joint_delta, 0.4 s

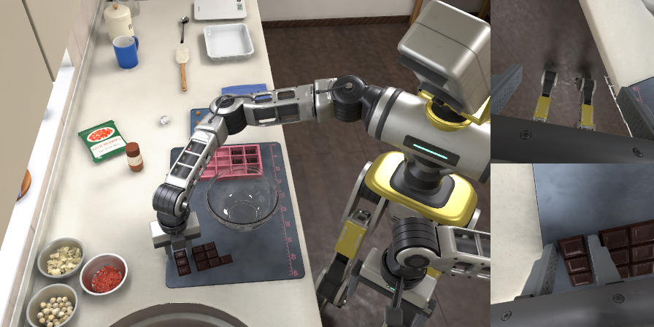R joints 68 59 -70 74 -101 87 -38, 493 -423 18, 0 0 -100, -78 62 0, 37. L joints 109 20 -91 83 -73 97 -116, 463 56 228, 0 0 -100, 0 -100 0, 110. Torso joints 398. Base. Camera 913 60 1011, -56 -38 -73, -56 83 0

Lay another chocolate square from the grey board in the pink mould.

R498499499499499497500490 B500500500
